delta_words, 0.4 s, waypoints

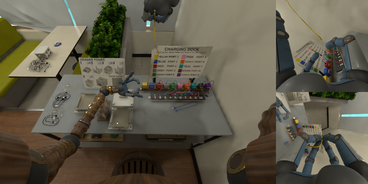R 74 195 569, -3 72 69, 77 -42 48, 12, tips 0 -17 178, 15 1 179, 0 14 179, -14 -1 180. L 13 629 510, 97 -24 0, 0 0 -100, 39, tips 0 29 163, 144 0 160, 0 -29 163, -146 0 157. Base. Head 0 54. Camera 886, 0 81 58, 100 0 0

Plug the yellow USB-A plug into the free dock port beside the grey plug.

R right 0 close 12t500505498i495499498m497494497r507501497 L right 0 tipaway 0 open 1i503500497m500500500r501500501 B500500499 E500500
